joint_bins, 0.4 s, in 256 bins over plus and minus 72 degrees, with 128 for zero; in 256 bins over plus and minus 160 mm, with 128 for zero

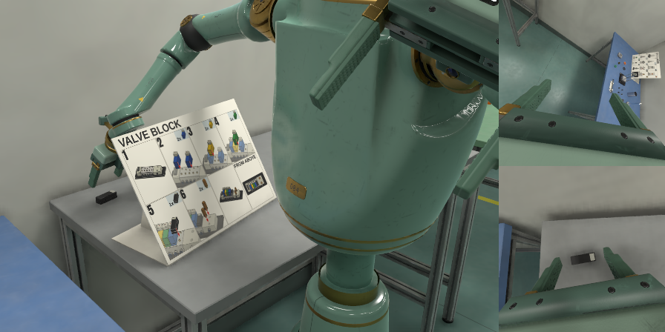R joints 37 79 -78 89 -157 57 90, 343 -617 71, 22 -46 -86, -90 -43 0, 78. L joints 0 75 47 134 120 -118 -78, 361 423 511, 72 2 -69, 35 -87 34, 110. Torso joints 494. Base. Camera 614 667 624, -45 -80 -38, -87 49 0

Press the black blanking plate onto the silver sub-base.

123 117 128 114 126 122 133 169 128 128 128 128 128 128 128 255 128 128 128 128
